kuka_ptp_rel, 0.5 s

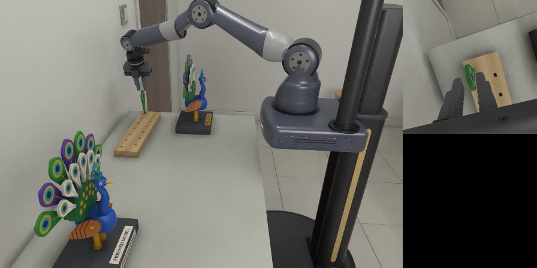R joints 18 75 31 -16 72 79, 680 -266 918, -3 -27 -96, -100 4 2, 20. Torso joints 576. Base. Camera 297 1065 1392, 8 -88 -46, -100 -9 0

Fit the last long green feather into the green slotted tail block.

PTP_REL {A1 0.33, A2 2.09, A3 -0.12, A4 -0.18, A5 -2.21, A6 0.09}
